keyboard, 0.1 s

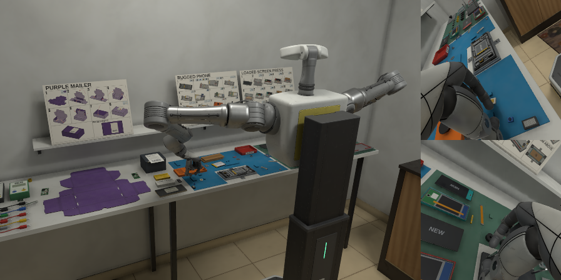R 632 741 2044, 0 100 0, -22 0 98, 10, tips 17 32 122, 18 69 124, 7 47 80, -10 44 71. L -75 844 1702, 0 100 0, -83 0 -56, 5, tips 17 -35 123, 18 -66 124, 7 -47 80, -11 -44 71. Base. Camera 896, 1 35 93, 100 -2 0

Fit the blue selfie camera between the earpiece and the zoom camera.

R> x1 L> d1 f3 s1 e2 x1
